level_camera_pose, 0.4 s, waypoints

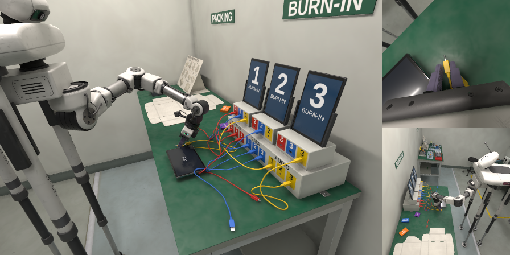R -104 531 887, -49 86 13, 26 0 97, 18. Base. Camera 546, -4 45 89, 100 10 0
R474633472451586513526500597018 B500500500

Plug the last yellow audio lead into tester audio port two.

R474633472451586513526500597000 B500501500
